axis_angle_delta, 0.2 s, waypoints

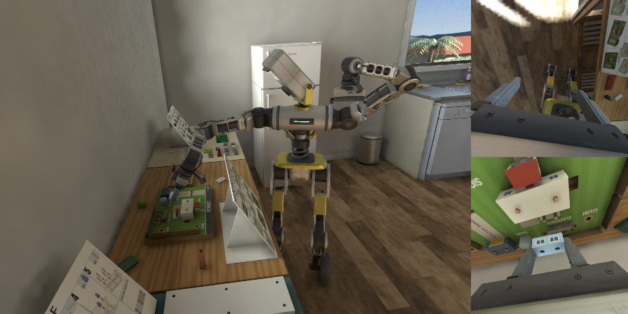R 495 -543 902, 13 -48 -86, 96 27 -1, 53. L 289 182 1208, 0 0 -100, 0 -100 0, 110. Base. Camera 1501 10 1540, -89 -23 -39, -23 97 -5

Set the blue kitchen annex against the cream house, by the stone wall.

right position: 0.7 0.5 -2.8; rotation: 0.07 -0.16 0.98 2.8; gripper: 4.3
left position: 0.0 0.0 0.0
base: 0.0 0.0 0.0
